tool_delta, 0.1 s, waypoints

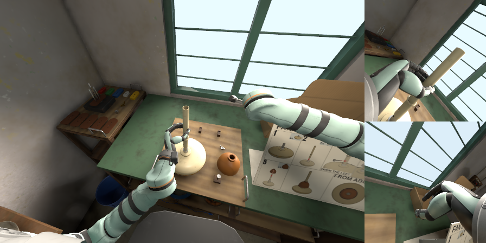R 288 376 404, 8 94 34, 75 -28 59, 15, tips 13 20 104, 13 58 105, 5 36 63. L 6 385 318, 76 3 65, 65 0 -76, 17, tips 13 -24 104, 18 -54 105, 3 -54 105. Base. Camera 639, -1 74 68, 100 1 0

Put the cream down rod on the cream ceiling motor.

R500500500500500500499t500500500i500500500m500499500 L490500500502500500485t503488497i500506498m500504499 B500500500
